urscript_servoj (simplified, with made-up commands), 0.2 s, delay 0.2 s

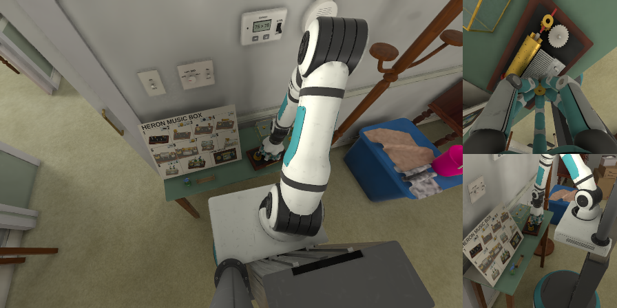R joints 20 38 131 0 11 167, 402 -125 66, 0 0 -100, -99 13 0, 19, tips 0 -17 146, 17 -6 147, 11 14 146, -10 14 146, -16 -6 146. Torso joints 767. Camera 6 172 915, 46 -10 -88, -21 -98 0
servoj([0.3510, 0.6656, 2.2872, -0.0017, 0.1888, 2.9231])
rq_move(224)
set_thumb([0.000, -0.017, 0.146])
set_index([0.017, -0.006, 0.147])
set_middle([0.011, 0.014, 0.146])
set_ring([-0.010, 0.014, 0.146])
set_little([-0.016, -0.006, 0.146])
set_torso([0.767])

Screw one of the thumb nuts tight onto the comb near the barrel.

servoj([0.3505, 0.6577, 2.2899, -0.0086, 0.1951, 2.6754])
rq_move(218)
set_thumb([0.000, -0.020, 0.146])
set_index([0.019, -0.007, 0.146])
set_middle([0.012, 0.015, 0.146])
set_ring([-0.011, 0.016, 0.146])
set_little([-0.019, -0.006, 0.146])
